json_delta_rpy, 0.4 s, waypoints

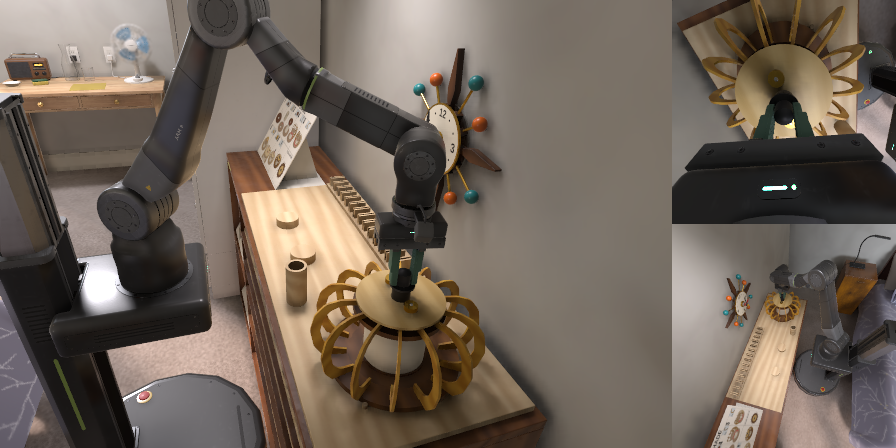R 509 -326 210, 0 0 -100, -98 21 0, 25. Base. Camera 196 -855 655, 28 82 -49, 95 -31 4

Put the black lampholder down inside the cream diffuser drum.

{"arm": {"position": {"x": -0.2, "y": 0.6, "z": -10.1}, "rotation": {"roll": -0.1, "pitch": 0.0, "yaw": 0.0}, "grip": 0.00}, "base": {"forward": -0.1, "left": 0.1, "turn_left": 0.0}}
